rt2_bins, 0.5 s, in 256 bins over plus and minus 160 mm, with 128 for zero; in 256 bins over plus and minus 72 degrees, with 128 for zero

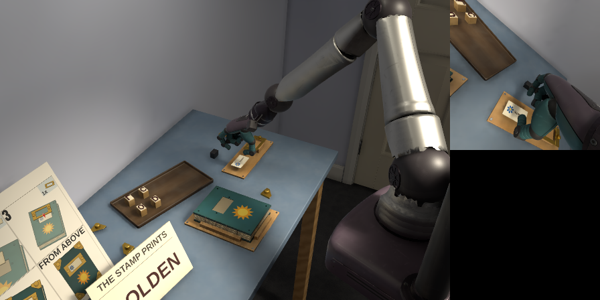R 613 -59 53, 0 0 -100, 95 31 0, 26, tips 16 19 106, 16 75 108, 6 43 74, -10 40 66, -22 39 60. Base. Camera -198 748 887, 59 -55 -58, -68 -73 0

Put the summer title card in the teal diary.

0 127 128 129 128 128 128 186 128 128 128 128 128 128 128 128 128 128 128 128 128 128 128 128 128 128
